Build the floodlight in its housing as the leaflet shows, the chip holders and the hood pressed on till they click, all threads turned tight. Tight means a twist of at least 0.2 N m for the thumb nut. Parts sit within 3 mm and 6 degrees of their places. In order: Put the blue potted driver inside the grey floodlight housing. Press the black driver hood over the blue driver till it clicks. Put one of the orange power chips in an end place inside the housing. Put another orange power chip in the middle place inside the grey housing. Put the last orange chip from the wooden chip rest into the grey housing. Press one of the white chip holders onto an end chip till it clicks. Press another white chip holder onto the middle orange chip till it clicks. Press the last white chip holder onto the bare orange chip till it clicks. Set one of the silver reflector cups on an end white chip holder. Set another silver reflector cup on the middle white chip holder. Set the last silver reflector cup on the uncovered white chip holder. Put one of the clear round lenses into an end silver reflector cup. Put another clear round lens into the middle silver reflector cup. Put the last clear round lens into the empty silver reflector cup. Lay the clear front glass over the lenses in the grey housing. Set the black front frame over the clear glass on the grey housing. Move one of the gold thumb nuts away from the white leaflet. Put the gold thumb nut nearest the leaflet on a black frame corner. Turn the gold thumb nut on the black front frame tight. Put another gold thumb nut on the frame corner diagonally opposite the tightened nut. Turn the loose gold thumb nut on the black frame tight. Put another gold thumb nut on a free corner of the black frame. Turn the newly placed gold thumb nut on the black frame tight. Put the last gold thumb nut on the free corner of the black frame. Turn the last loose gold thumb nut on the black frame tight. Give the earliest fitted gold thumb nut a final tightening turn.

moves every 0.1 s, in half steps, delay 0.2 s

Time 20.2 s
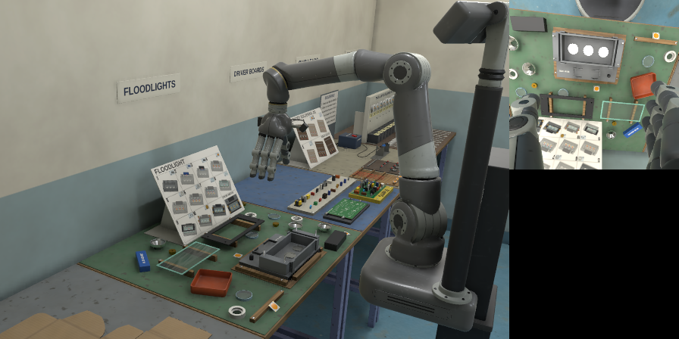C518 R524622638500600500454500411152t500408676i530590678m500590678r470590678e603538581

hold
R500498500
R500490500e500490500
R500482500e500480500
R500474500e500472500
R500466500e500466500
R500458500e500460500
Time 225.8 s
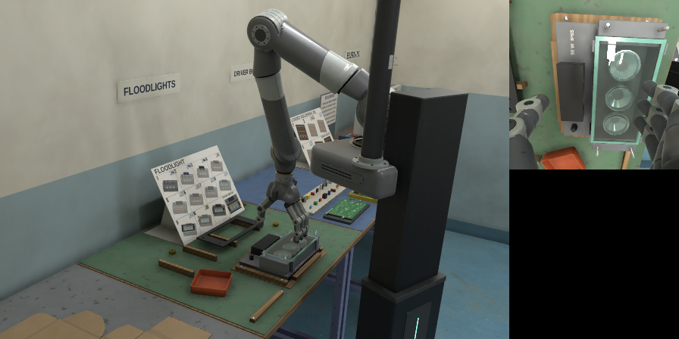C518 R530680647499600500586500449133t500420676i530577678m500577678r470577678e515515629

R473500527e518498529
R473500523e500504504
R471500524
R473500523500502500500
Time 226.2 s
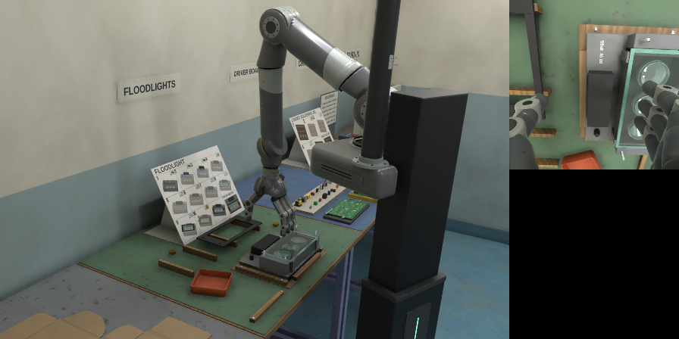C518 R521680657500600500586500448134t500420676i530577678m500577678r470577678e523513641

R467502530
R447506552
R426512570
R418516576500502500500
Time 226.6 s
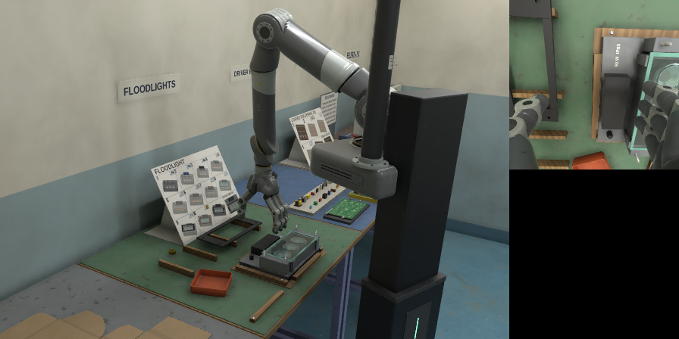C518 R514680662500600500585500448134t500420676i530577678m500577678r470577678e517516635

R423518572
R436520562
R451518546
R464514532
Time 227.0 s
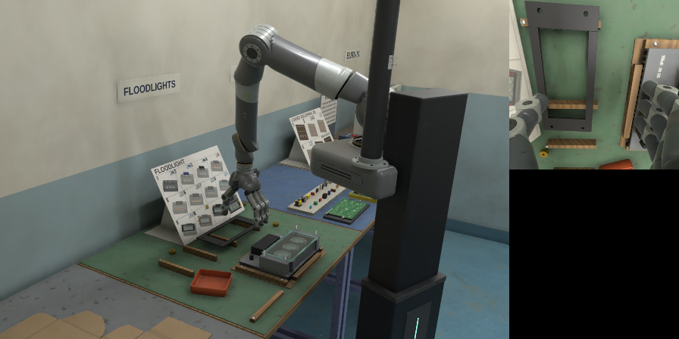C518 R497683678500600499585499447134t500420676i530577678m500577678r470577678e508529629

R479510521502500499500
R491504510
R496500502
hold
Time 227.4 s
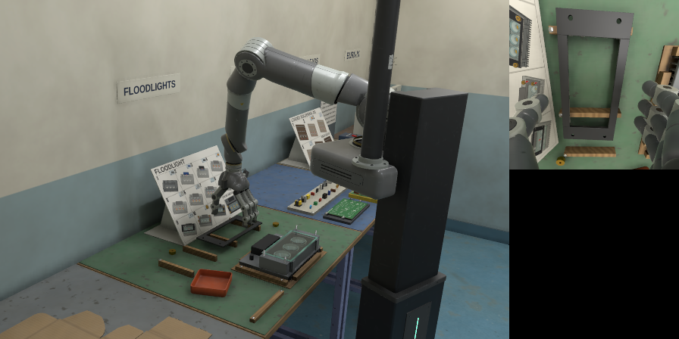C518 R489686686501600499585499447134t500420676i530577678m500577678r470577678e505538630

hold
R502516499501502502500
R502532499
R502542499
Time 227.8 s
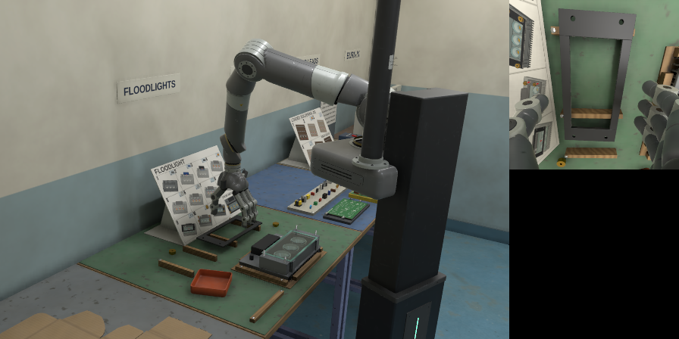C518 R489686686501600500585499447134t500420676i530577678m500577678r470577678e504538630

R500542500
R500536500501502502500
R500528500
R500520500
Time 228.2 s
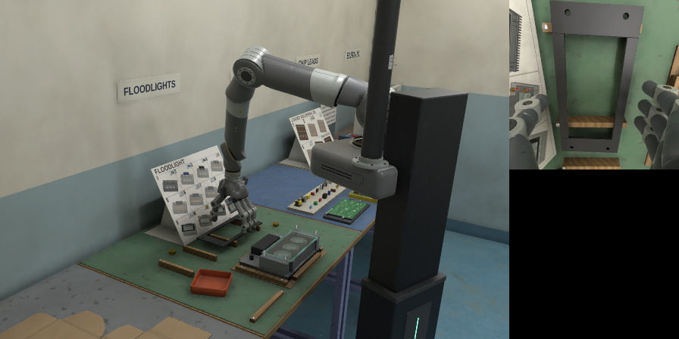C518 R489695686500600500584500446134t500420676i530577678m500577678r470577678e504544632

R500512500
R500506500
hold
hold
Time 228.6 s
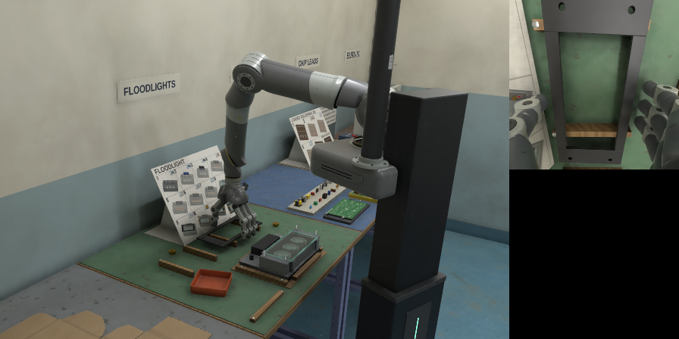C518 R489700686499600500584501445134t500420676i530577678m500577678r470577678e503548634

Rt500505500i500496500m500496500r500495500
Rt500506500i500495500m500495500
Ri500495500m500495500r500495500
Rt500503500i500495500m500495500r500494500
Rt500502500i500495500m500495500r500494500
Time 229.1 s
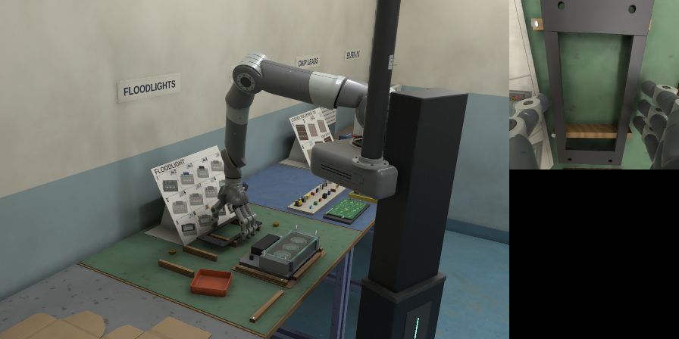C518 R489700686499600500584501445128t500423676i530575678m500575678r470574678e503548634

Rt500502500i500495500m500495500r500494500
Rt500501500i500495500m500495500r500494500
Rt500498500i500495500m500495500r500499500
Ri500495500m500495500
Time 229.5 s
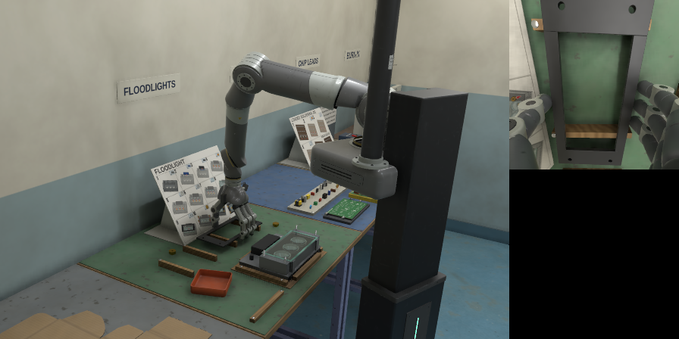C518 R489700686499600500584501445119t500426676i530569678m500568678r470568678e503548634

Ri500495500m500499500
Rt500507501i500498501m500498501r500496501
Rt500516502i500496501m500494501r500492501
Rt500524502i500492501m500490501r500488501
Rt500524501i500489500m500488500r500488500
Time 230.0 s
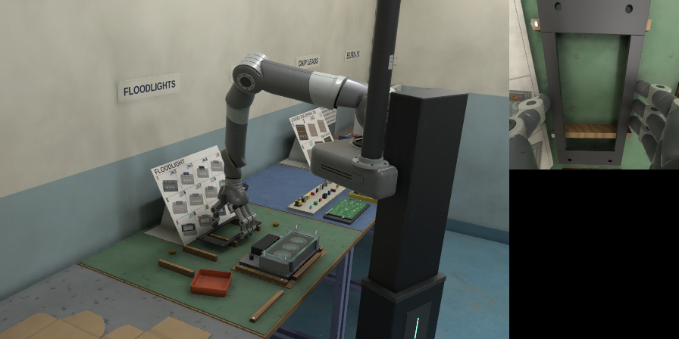C518 R489700686499600500584501445118t500424676i530565678m500566678r470567678e504548634

Rt500524501i500488501m500487501r500486501
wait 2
R500496500
R500490500
R500482500
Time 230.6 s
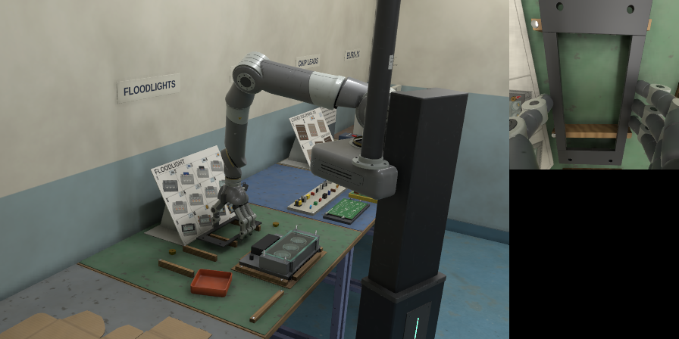C518 R489700686499600500584501445114t500427676i530565678m500565678r470566678e503548634

R502476499
R507468492
R519464483
R535460467500498500500
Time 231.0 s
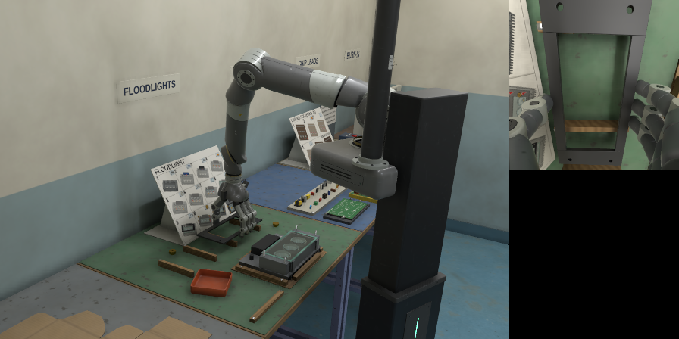C518 R489696686499600500584501445114t500427676i530565678m500565678r470566678e504545633

R552458450
R566458437
R577460428497498499500
R582464424
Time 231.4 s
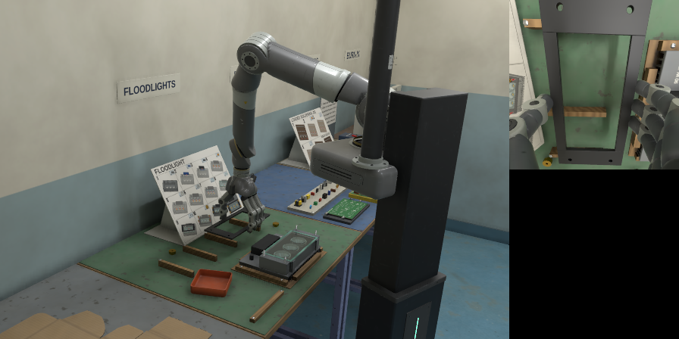C518 R498687677499600501584501446114t500427676i530565678m500565678r470566678e507533631

R577470428
R559482445499500498500e544456535
R537492466e536476536
R526496475e532486536
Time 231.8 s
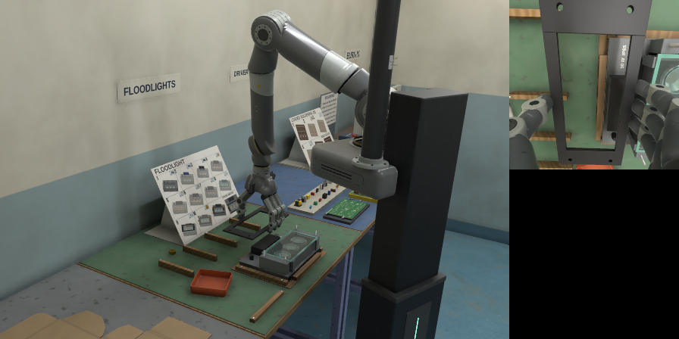C518 R515680662499600500585501447114t500427676i530565678m500565678r470566678e516517635

R526496475497498499500e521490521
R528494474e484498470
R525494473e465502441
R532494464e464504435
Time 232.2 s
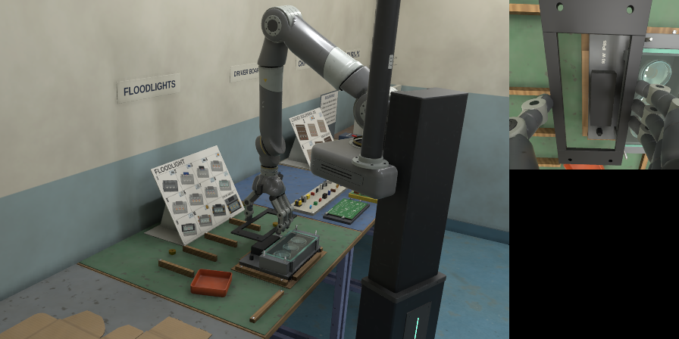C518 R521679656500600499585500448114t500427676i530565678m500565678r470566678e524512643

R557496446e459512422
R573496437500498500500e455520415
R565500440e460526426
R550504451e470530443
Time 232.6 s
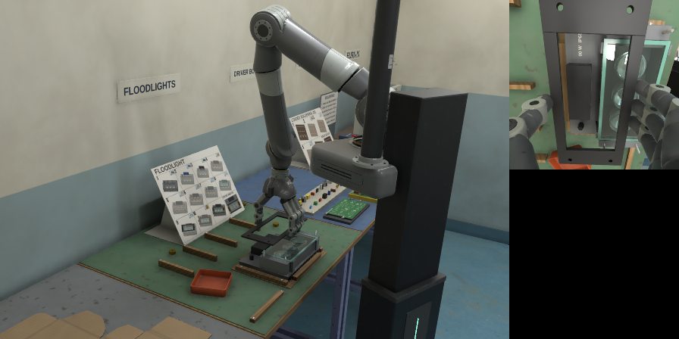C518 R531678646500600499585500448114t500427676i530565678m500565678r470566678e516513628

R535506467e478526461
R526504480e487518480
R513502490e494508492
Re500502500
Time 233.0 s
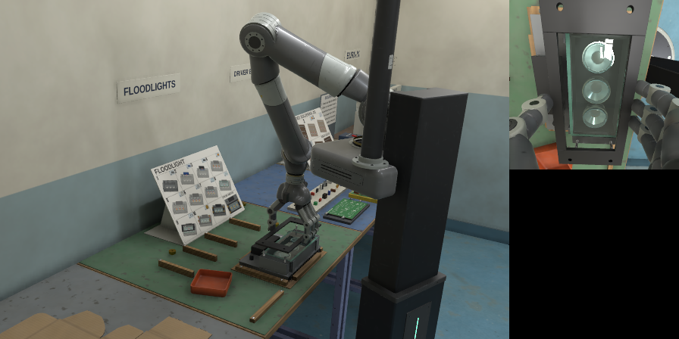C518 R541679637499600500586500449114t500427676i530565678m500565678r470566678e508519614

Re502498504
Re501498502
Re503498501
Re503498501
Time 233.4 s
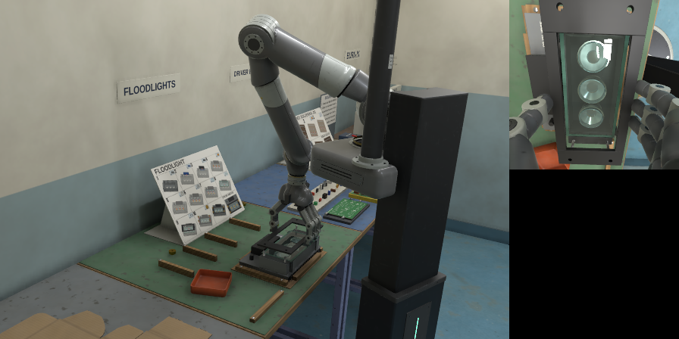C518 R542679636500600499586500449114t500427676i530565679m500565678r470566678e507520613

R500500500
R500508500503500501500
R500514500
R500514500
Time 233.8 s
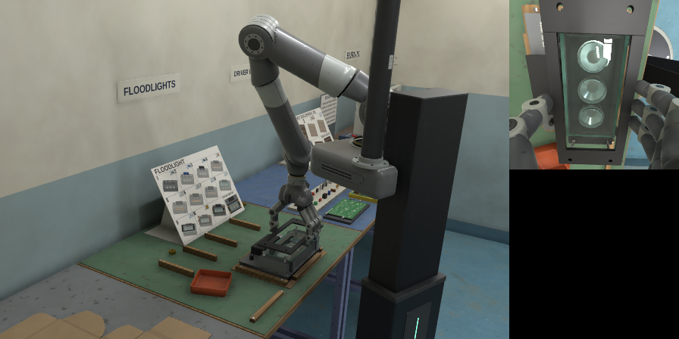C518 R542679636500600500586500449114t500427676i530565679m500565678r470566678e508520613

R500510500
hold
hold
R502502499
